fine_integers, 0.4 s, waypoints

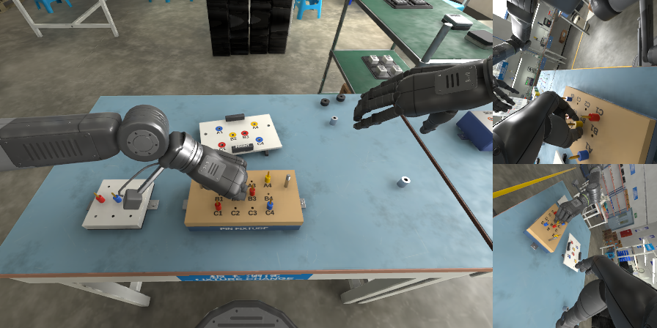R 448 -271 1003, 41 -7 -91, 16 99 0, 96, tips 15 -12 123, 21 106 124, 4 106 125, -13 107 122, -28 104 102. L 392 25 864, 34 -23 -91, 48 87 -4, 3, tips 14 -35 124, 16 -60 125, 7 -45 63, -10 -43 56, -22 -42 51. Base. Head 0 44. Camera 141 -1 1280, 62 0 -79, 0 -100 0
44833,-27063,100314,2218,27003,-500,9600,1499,-1205,12306,2111,10566,12424,396,10634,12532,-1254,10670,12162,-2815,10438,10222,39151,2483,86366,6726,26517,-1930,259,1427,-3504,12428,1553,-6047,12534,679,-4480,6307,-1023,-4274,5616,-2207,-4228,5085,0,0,0,2,7692

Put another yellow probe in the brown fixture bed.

44869,-27049,100325,2216,26999,-503,9600,1492,-1200,12307,2112,10562,12425,393,10631,12533,-1256,10666,12164,-2815,10434,10224,39198,2456,90960,6747,26502,-1914,1066,1547,-2842,12428,1544,-6592,12541,679,-4179,6707,-1024,-4074,6216,-2207,-4128,5285,-1,6,3,9,7688
